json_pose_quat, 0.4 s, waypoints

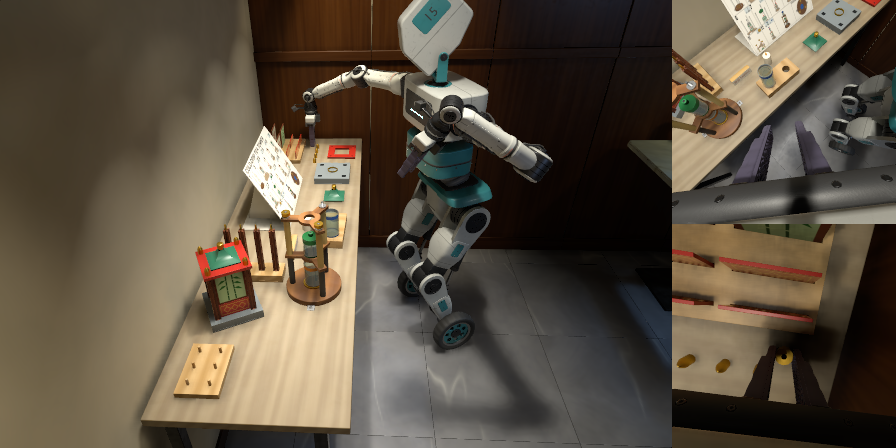R 365 -716 14, 0 0 -100, -39 -92 0, 25. L 361 349 368, 25 -43 -87, -86 -50 0, 36. Base. Camera 980 1524 1060, -26 -79 -56, -94 33 -3
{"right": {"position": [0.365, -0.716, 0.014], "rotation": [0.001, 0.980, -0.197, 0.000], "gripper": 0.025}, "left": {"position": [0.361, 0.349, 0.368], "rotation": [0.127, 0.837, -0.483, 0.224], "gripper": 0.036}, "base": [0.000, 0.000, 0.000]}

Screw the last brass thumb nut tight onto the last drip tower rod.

{"right": {"position": [0.368, -0.707, 0.048], "gripper": 0.010}, "left": {"position": [0.361, 0.350, 0.368], "rotation": [0.128, 0.835, -0.486, 0.223]}, "base": [0.000, 0.000, -0.001]}
